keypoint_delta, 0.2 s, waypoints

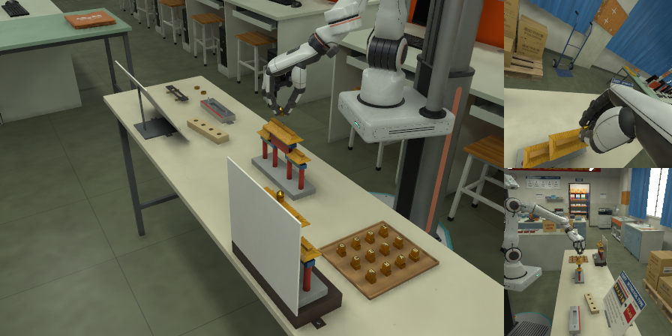R 75 543 1222, -7 100 -1, -98 -7 19, 4, tips 22 53 176, 34 78 178, 9 79 178, -14 60 79, -31 59 72. Base. Camera 781, -1 52 86, 100 2 0

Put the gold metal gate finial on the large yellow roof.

R505514503498500503506500501t500511496i499494498m500494498r500500500l501500500 B500500500
